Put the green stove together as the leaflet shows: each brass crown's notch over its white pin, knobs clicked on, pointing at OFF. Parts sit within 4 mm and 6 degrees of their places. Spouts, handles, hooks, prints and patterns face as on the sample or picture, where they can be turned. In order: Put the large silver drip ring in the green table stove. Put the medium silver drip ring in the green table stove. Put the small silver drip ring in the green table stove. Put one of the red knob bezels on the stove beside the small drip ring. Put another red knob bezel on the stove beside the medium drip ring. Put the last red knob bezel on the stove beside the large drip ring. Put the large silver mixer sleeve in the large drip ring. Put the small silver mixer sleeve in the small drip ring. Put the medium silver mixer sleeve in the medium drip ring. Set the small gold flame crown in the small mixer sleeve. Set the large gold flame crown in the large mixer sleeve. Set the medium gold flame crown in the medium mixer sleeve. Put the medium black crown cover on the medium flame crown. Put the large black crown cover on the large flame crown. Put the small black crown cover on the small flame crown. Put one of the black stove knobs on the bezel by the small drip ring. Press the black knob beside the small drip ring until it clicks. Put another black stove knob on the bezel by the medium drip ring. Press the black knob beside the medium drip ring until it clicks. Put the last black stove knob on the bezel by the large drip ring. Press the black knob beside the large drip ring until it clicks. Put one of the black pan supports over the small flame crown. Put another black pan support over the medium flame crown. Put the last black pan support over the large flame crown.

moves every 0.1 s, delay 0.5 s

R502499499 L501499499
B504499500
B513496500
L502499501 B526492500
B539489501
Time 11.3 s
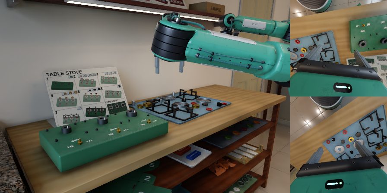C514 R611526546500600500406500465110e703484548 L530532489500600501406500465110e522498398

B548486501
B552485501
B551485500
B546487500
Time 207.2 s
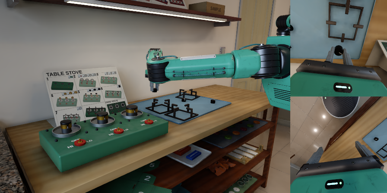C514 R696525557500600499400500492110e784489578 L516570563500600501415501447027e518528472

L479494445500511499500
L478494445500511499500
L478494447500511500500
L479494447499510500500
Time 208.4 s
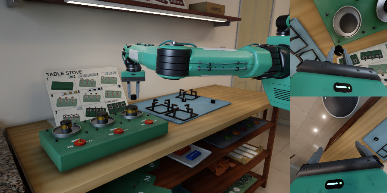C514 R696525557500600499400500492110e784489578 L487565497501600501401501490027e524514413

L479494446500511500500
L479494447500510500500e513497484
L479494446500510501500e511499486
L478494445500511500500e509500489
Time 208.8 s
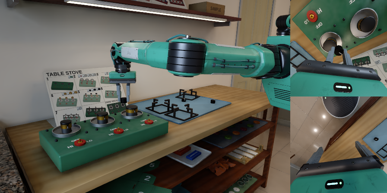C514 R696525557500600499400500492110e784489578 L477563474501600500400501505027e531510400

L479494446500511500500
L479496446499510500500
L479498446499510501500
L478502446500508501500
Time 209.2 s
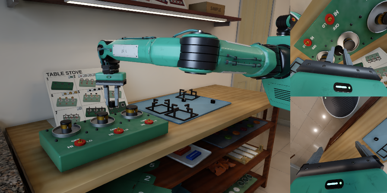C514 R696525557500600499400500492110e784489578 L468561452501600501402501520027e537507391

L479507448500506501500
L484517457
L489525469499502500500
L494526484
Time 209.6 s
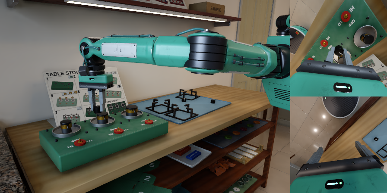C514 R696525557500600499400500492110e784489578 L458559430502600500406501535027e541507387

L498521495
L501511499500500501500
hold
hold
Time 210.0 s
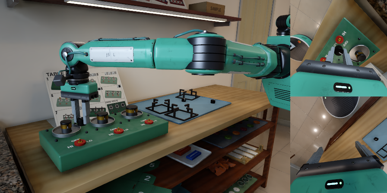C514 R696525556500600499400500492110e784489578 L450565410501600500409501541027e541507387

hold
L501499500
hold
hold
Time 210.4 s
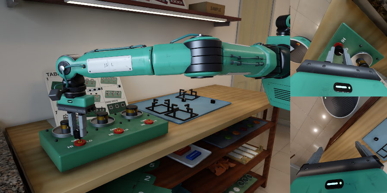C514 R696525557500600499400500492110e784489578 L449572408501600500409501542027e540509388

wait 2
L502500501500501501500
L502502502501501501500
L502502501501501501500
L501501500
L501502500
L501504500
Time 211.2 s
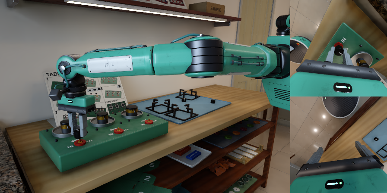C514 R696525557500600499400500492110e784489578 L449572408501600500409501542027e540509388

hold
hold
hold
L501499500500500500500
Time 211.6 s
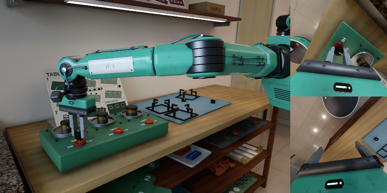C514 R696525557500600499400500492110e784489578 L449574408500600501410499543027e540510387

L501496500
hold
L502497500
L502501499
L501503499
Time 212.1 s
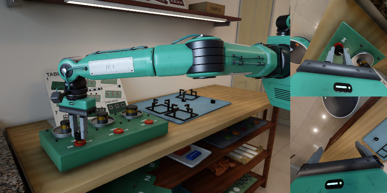C514 R696525557500600499400500492110e784489578 L449574408499600501410499543027e540510388

L501502499
hold
hold
hold
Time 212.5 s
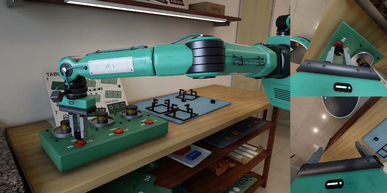C514 R696525557500600499400500492110e784489578 L449574408499600501410499543027e540510387

hold
L501499500
L501500500
L501503500
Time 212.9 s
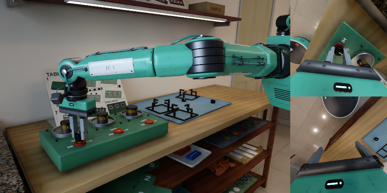C514 R696525557500600499400500492110e784489578 L449575408500600501410499543027e540510387

L501507500
L501510500
L502513500
L501518500
L501521500
L501523500
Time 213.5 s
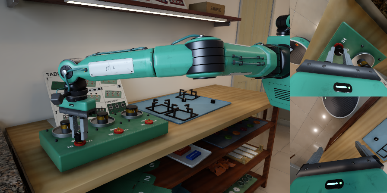C514 R696525557500600499400500492110e784489578 L449576408499600501410499543027e540510387

L501522500
L501518499
hold
hold
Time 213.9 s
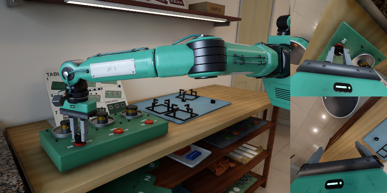C514 R697526557500600499400500492110e784489578 L449577408498600501410497543028e540510388

L501513499
L501509499
L501504500
L501500499500500499516
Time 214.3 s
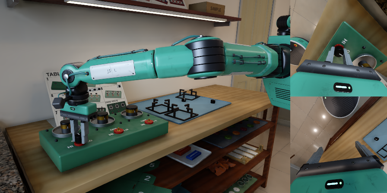C514 R697526557500600499400500492110e784489578 L449578408498600500410498543027e540511388

L501499499
hold
hold
L502496500
L501489500
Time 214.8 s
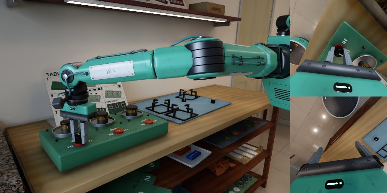C514 R696525557500600499400500492110e784489578 L449578408499600500410499543027e540511388

L501482499
L501482499
L501487500
L501493500
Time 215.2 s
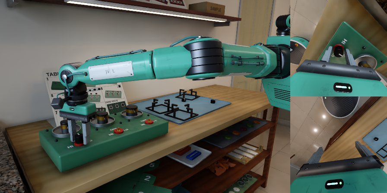C514 R696525557500600499400500492110e784489578 L449578408500600500410500543043e540510388

hold
hold
L501499500500500501465
hold
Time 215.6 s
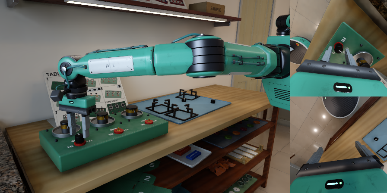C514 R696525557500600499400500492110e784489578 L449572408500600500410500543043e540509387

hold
hold
L501500499
L502507499
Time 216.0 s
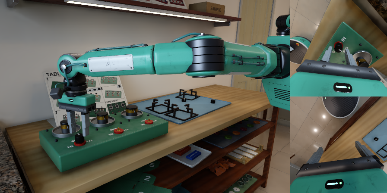C514 R696525557500600499400500492110e784489578 L449572408500600500410500543043e540509388

L502514499
L502519499
L501525500
L501526500
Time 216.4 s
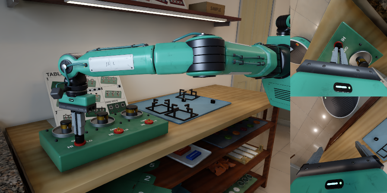C514 R696525557500600499400500492110e784489578 L449571408499600500410499543007e541509387

L501524500
L501517500500501496500
L501509500
L501502500
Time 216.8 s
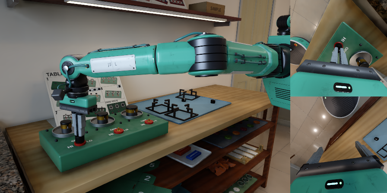C514 R697526557500600499400500492110e784488578 L449573408497600501410497542007e541509387

L502496500500500499536
L502495499
L502495499
hold
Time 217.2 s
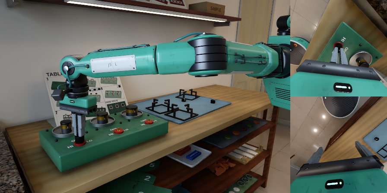C514 R697526557500600499400500492110e784489579 L449573408498600500410498543007e540509388

L502499500
L501505500
L501511500
L501511499
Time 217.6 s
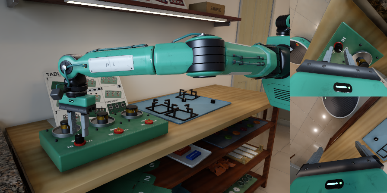C514 R696525557500600499400500492110e784489578 L449572408499600500410499543043e541509387

L501508499
hold
hold
L502499500
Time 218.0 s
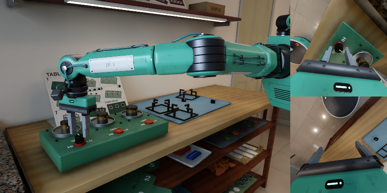C514 R696525557500600499400500492110e784489578 L449573408499600500410499543043e541509387

L502499500500500500460
L501499499500500500460
L501499499500500500465
hold
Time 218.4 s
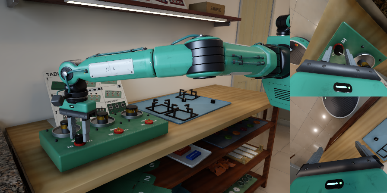C514 R696525557500600499400500492110e784489578 L449576408499600500410499543043e540510388

hold
L501497499
L501496499
hold
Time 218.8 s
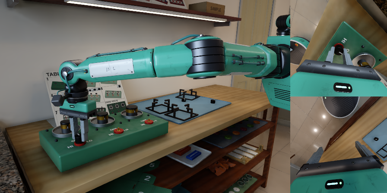C514 R696525557500600499400500492110e784489578 L449576408499600500410499543027e540510387

hold
L501498499500498500500
L501499499500496500516
Le498505501
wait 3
